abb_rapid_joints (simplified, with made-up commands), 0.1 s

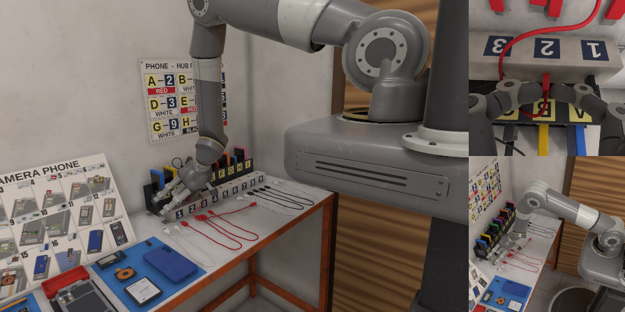R joints -9 63 -14 105 -14 -29 -53, 713 -32 843, 59 0 -81, 1 100 1, 8, tips 0 -18 157, 30 125 156, 0 14 159, -30 114 166. Torso joints 903. Base. Camera -108 535 1267, 68 -68 -27, -72 -70 -4
MoveAbsJ [-8.5,62.7,-14.0,104.7,-14.4,-28.5,-53.3], v10, fine, tool0;
g_MoveTo 8.4;
Set_thumb [0.0,-17.5,157.2];
Set_index [30.3,125.4,156.3];
Set_middle [0.0,14.2,159.3];
Set_ring [-30.3,113.5,166.3];
Set_torso [902.5];
Set_base [0.0,0.0,0.0];

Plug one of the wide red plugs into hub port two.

MoveAbsJ [-8.6,62.7,-14.0,104.6,-14.4,-28.5,-53.3], v10, fine, tool0;
g_MoveTo 25.1;
Set_thumb [0.0,-25.5,159.2];
Set_index [30.3,124.5,157.1];
Set_middle [0.0,23.3,160.3];
Set_ring [-30.3,121.0,159.9];
